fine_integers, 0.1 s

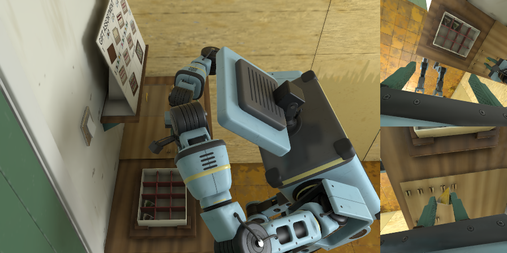R 467 -224 113, 11 1 -99, 99 5 11, 30. L 451 112 372, 3 -16 -99, 11 -98 16, 110. Camera 473 723 1150, -4 -69 -72, -100 7 -1
46744,-22369,11298,21145,22175,1210,3023,45115,11188,37214,29755,1696,385,11000

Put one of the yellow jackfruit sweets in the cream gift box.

49564,-17050,11300,21623,21898,985,2547,45140,11180,37138,29748,1719,365,11000
